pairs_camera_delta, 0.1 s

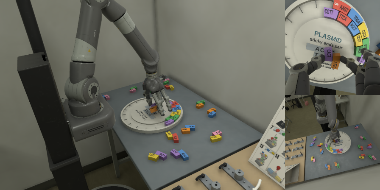R 68 57 1248, 10 89 45, 63 29 -72, 44, tips 0 -34 176, 30 95 176, 0 32 178, -30 98 175. Base. Camera 720, -9 -88 -47

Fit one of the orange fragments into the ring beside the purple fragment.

position x=+16 y=+25 z=-48 rotation rx=+0.3 ry=+7.5 rz=+3.6 grip=-15 thumb thumb_x=+0 thumb_y=+10 thumb_z=-3 index index_x=+0 index_y=-1 index_z=+0 middle middle_x=+0 middle_y=-16 middle_z=-4 ring ring_x=+0 ring_y=-1 ring_z=+0
